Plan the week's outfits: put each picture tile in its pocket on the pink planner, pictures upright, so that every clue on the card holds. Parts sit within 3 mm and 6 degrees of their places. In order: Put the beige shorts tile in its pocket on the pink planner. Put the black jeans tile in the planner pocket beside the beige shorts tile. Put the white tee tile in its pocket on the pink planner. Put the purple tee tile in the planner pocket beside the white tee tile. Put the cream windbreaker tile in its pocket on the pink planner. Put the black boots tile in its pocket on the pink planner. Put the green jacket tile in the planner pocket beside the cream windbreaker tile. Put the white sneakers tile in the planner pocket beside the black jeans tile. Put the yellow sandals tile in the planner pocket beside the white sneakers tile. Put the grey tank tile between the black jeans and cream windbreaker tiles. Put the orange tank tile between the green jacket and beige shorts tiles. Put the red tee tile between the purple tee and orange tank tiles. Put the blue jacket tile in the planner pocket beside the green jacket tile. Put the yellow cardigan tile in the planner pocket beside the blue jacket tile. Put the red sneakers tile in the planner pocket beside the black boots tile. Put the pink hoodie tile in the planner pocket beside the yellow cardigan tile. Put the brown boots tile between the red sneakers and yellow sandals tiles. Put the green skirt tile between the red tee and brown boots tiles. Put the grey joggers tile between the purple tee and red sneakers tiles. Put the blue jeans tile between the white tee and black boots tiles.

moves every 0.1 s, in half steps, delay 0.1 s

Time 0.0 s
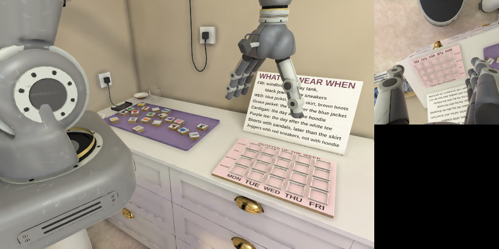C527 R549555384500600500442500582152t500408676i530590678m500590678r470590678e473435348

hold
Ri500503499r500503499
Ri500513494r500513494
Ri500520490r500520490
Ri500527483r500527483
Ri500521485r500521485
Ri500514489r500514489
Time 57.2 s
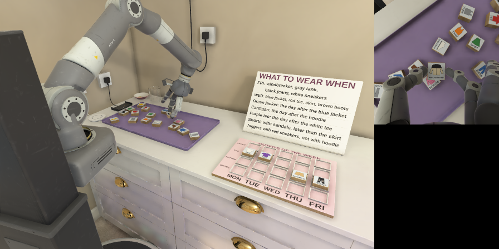C527 R482619511459591497484496599041t500466676i530616664m500531678r470616664e453499456

R596498411498548500500e534484460
R596500411498548500500e533490464
R595500413498548500500e537494463
R597500413500548500500e539496462
R599500416500550500500e541502462
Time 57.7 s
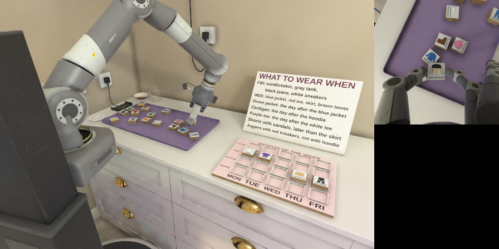C527 R512618485463591517535497594041t500466676i530616664m500531678r470616665e464496445

R599500416500550500500e541506464
R598500418500550498500e540510466
R598500420500548498500e540512468
R598500420500548498500e542518468
R600500420500550500500
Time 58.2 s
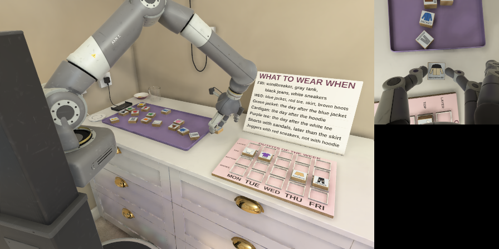C527 R540618463475591532574497567041t500466676i530616664m500531678r470616665e476500436

R602500420500550500500
R602500422500550498500
R601500424498550498500
R603500427498550498500
R605500427500550498500e541542474
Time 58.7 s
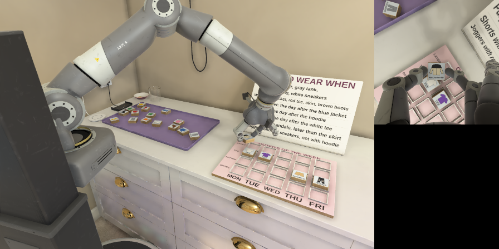C527 R565618444490591539596498529041t500466676i530616664m500531678r470616665e488509427

R604500429500550498500
R606500432501550496500
R607502434501550496500
R609504436500550498500
R609508445500548498500
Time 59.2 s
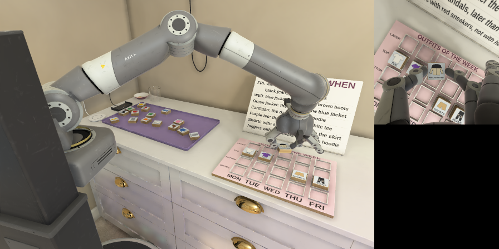C527 R595619424509591540598498482041t500466676i530616664m500531678r470616665e500524417

R607512452499546496500
R591516467499540496500
R573516486501530496500
R547514500501520496500
R524510510501512496500
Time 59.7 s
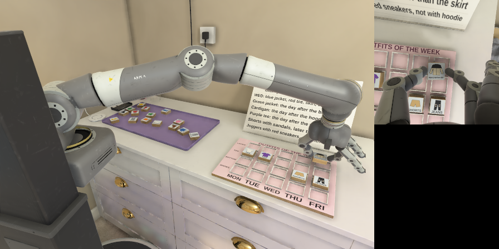C527 R620623414522592533586498449041t500466676i530616664m500531678r470616665e508545404

R510502512
R503500507
hold
R500500500500500498500
hold
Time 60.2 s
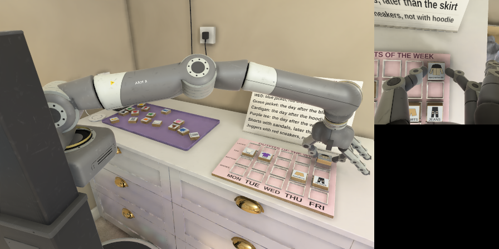C527 R622624416524591533584497446041t500466676i530616664m500531678r470616665e508545405

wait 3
R500498500
hold
R500498498
hold
hold
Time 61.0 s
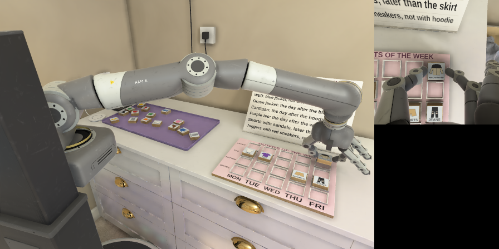C527 R622623415525591533584497446041t500466676i530616664m500531678r470616665e508545405

hold
R500508500498500500500
R500514500
R498516502498502500500
R498514500
R500510500
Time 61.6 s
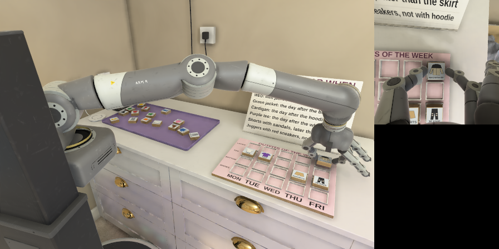C527 R622626416525591532584496445041t500466676i530616664m500531678r470616665e508546407

R500510498
R500506500
R500502502
R500502500
hold
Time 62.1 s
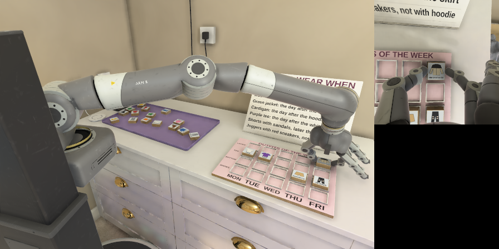C527 R622628415525591531583496445041t500466676i530616664m500531678r470616665e508547406

hold
Rt500501500i500500499
R500502500i500500499m500499500
R498500502t500499500i500501500m500501500
R498498502t500498500i500500501m500502500
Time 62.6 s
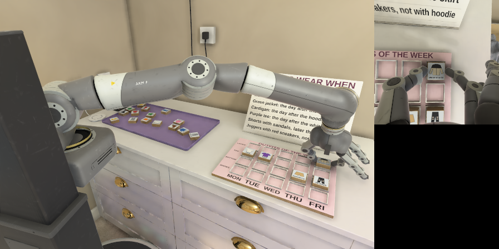C527 R622628415525591531583496445041t500466675i530616664m500531678r470616665e508546406

R500494500t500496500i500500501m500503500
R498488502t500495500m500503500
R490478506498498500500i500500499m500504500r500501499
R480470514498496500500t500498500i500505496r500505496e488464534
R461470526498492502500i500509493r500507494
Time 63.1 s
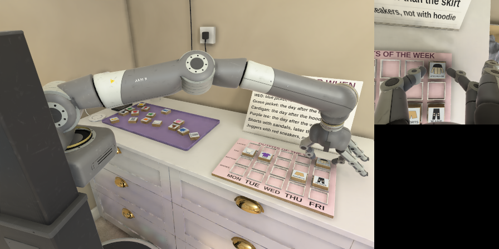C527 R618623417525592531585495447051t500462675i530616664m500536679r470618662e506541411

R441474536497488503500r500507494
R419480551495484503500i500505496
R402484560495480503500i500504496
R393488566493478505500
R391492566493478505500r500501499e436434566
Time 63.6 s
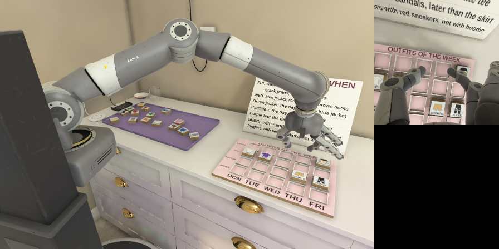C527 R597619431519593531592494460051t500462675i530623658m500537679r470624658e493519428

R390496570493478505500e435444561
R390500570493478505500e435448551
R392500568493478505500e435450543
R392500568493478505500e434454538
R390498568493478505500e433456534
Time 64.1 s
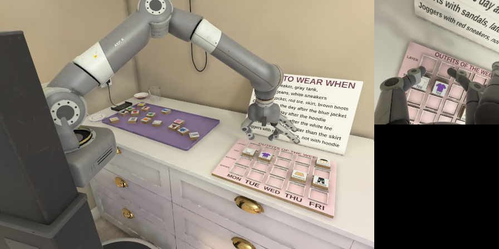C527 R567618449512595529598494479051t500462675i530624657m500537679r470624657e474504442

R390500570493476505500e431460532
R392500568493476503500e430464527
R392500568493478503500e429466525
R390498570493478503500e428468521
R390498570493478503500e428472519
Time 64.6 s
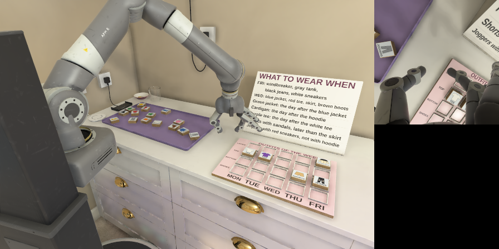C527 R537618468505597525600495501051t500462675i530624657m500537679r470624657e454493449

R392500568493478503500e431476517
R392500568494478501500e431480515
R392500568494478501500e430482511
R390500568494478501500e432486509
R392500568494478501500e432488509
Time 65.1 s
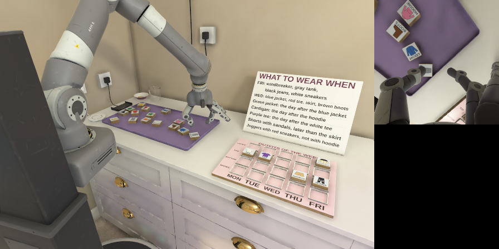C527 R506618486500598520597495522051t500462675i530624657m500537679r470624657e434486452

R393500566494478501500e433492507
R392500568494478501500e433494507
R390500568494478499500e435498508
R392500568496480499500e435500508
R391500566496480499500
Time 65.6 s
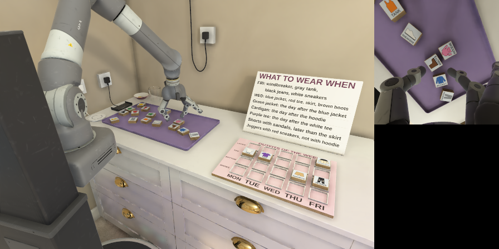C527 R476618505498599515591496542051t500462675i530624657m500537679r470624657e415485454

R393500566494478499500
R392502568494478499500
R392500568495478497500
R391500566497478497500
R390500568497478497500e440524511
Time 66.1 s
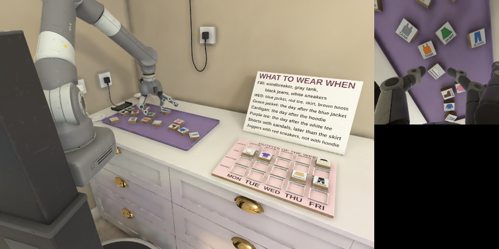C527 R443618525498600509579496561051t500462675i530624657m500537679r470624657e398488457

R392500568497478497500e442530514
R390502568495478497500
R391504566497480497500
R395508565497480497500
R400512564497480497500
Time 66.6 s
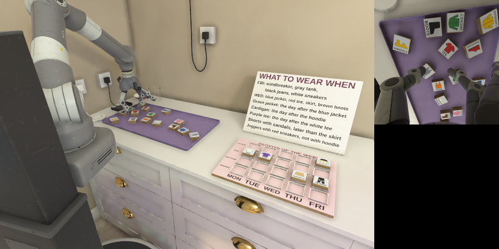C527 R417619541500600504566497575051t500462675i530624657m500537679r470624657e384498461

R414516552498482498500
R434518540500486498500
R459514526500492500500
R478510514500496500500
R492504506
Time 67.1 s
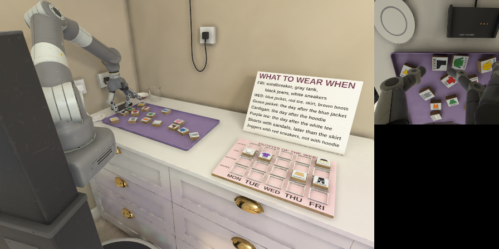C527 R401623551502600502558497582051t500462675i530624657m500537679r470624657e378507465

hold
R500500500
hold
hold
R500510498e493508503
R502522498
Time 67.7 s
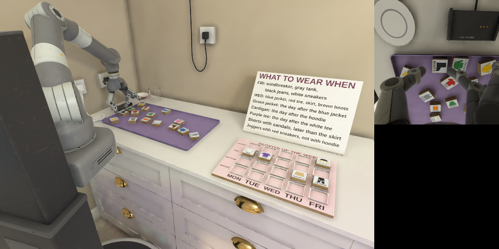C527 R400624551502600503558497582051t500462675i530625657m500537679r470624657e377507465

R502526500
R502518500
R499508496
R494502490
R489500485
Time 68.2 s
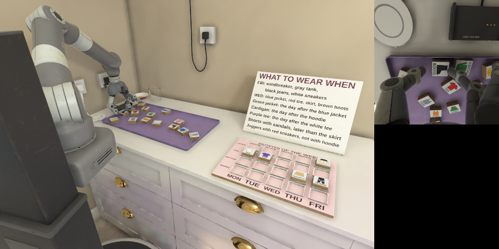C527 R399628550502600503558497582051t500462675i530624657m500537678r470624657e377509466

R488500481m500499499
R491500486500498500500
R495498493
R500494500
R506490508
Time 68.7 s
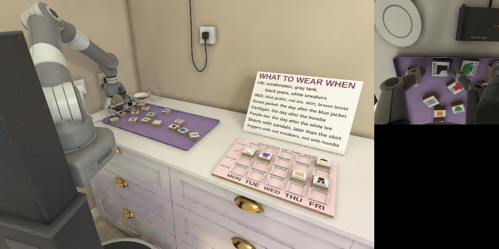C527 R398627548502600503557496582050t500462675i530624657m500536678r470624657e376507464

R510488512
R510490512
R505494507
hold
hold
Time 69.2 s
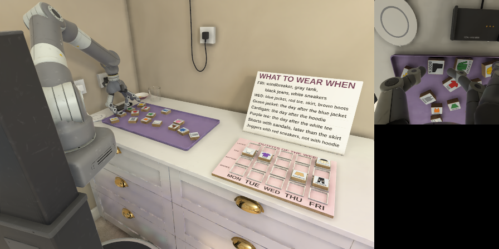C527 R399626550502600503557497582050t500462675i530624657m500536678r470624657e377507465

R500506500
R500514500500502500500
R500518500
R500516500
R500512498
R500508498
